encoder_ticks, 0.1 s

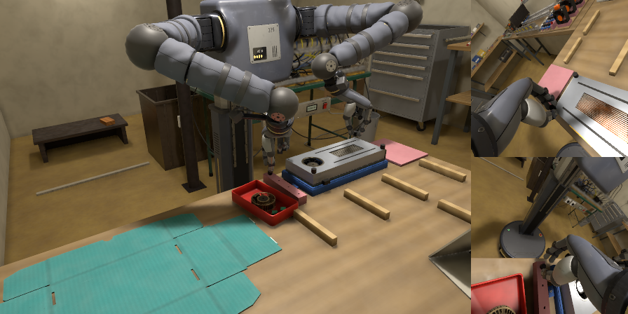R joints 94 46 -117 100 127 -74 -108, 399 -189 56, 0 0 -100, -85 52 0, 20, tips 15 29 125, 24 65 126, 6 64 125, -10 41 66, -21 39 60. L joints 95 21 -113 121 71 -104 162, 416 123 82, 0 0 -100, -49 -87 0, 4, tips 15 -34 124, 24 -54 125, 6 -54 125, -10 -43 56, -22 -42 51. Torso joints 719. Base. Camera 1061 -686 468, -78 46 -43, 53 85 -4
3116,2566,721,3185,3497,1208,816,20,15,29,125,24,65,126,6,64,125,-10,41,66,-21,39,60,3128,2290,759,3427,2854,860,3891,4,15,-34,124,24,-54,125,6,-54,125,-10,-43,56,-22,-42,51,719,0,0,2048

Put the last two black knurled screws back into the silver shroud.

3113,2565,721,3183,3495,1210,815,21,15,29,125,24,64,126,7,64,125,-10,41,66,-22,39,60,3129,2290,760,3428,2855,860,3890,0,18,-42,122,22,-45,123,6,-52,124,-10,-43,56,-21,-42,51,719,0,0,2048
